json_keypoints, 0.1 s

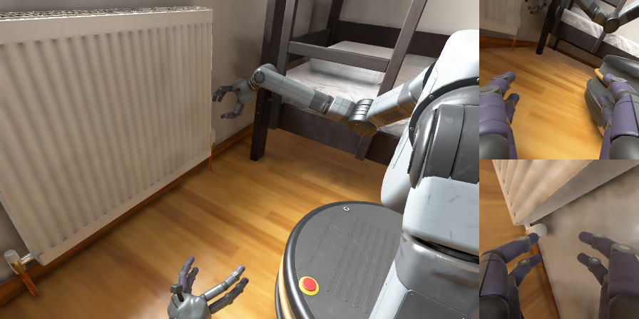R 858 -373 356, 68 23 -70, 73 -22 64, 70, tips 22 -45 176, 22 45 176, -22 45 176, -22 -44 176. L 434 209 149, 13 -99 -7, -92 -14 37, 151, tips 22 88 176, 22 -88 176, -22 -88 176, -22 88 176. Camera 156 585 862, 43 -71 -56, -83 -56 7
{"right": {"points": [776.4, -399.9, 439.9, 825.1, -362.4, 327.3, 891.3, -382.6, 385.5], "thumb": [22.1, -45.0, 176.0], "index": [22.1, 44.6, 176.1], "middle": [-22.1, 44.6, 176.1], "ring": [-22.1, -44.4, 175.7]}, "left": {"points": [418.7, 328.0, 157.6, 355.3, 197.0, 180.9, 512.6, 221.6, 117.6], "thumb": [22.1, 87.6, 175.9], "index": [22.1, -87.7, 175.8], "middle": [-22.1, -87.7, 175.8], "ring": [-22.1, 87.7, 175.8]}}

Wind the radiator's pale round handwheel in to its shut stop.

{"right": {"points": [776.6, -399.9, 420.4, 825.3, -362.3, 307.8, 891.6, -382.6, 366.2], "index": [22.1, 45.0, 176.1], "middle": [-22.1, 45.0, 176.1], "ring": [-22.1, -44.1, 176.1]}, "left": {"points": [418.7, 328.0, 138.6, 355.2, 197.0, 161.8, 512.6, 221.6, 98.6]}}
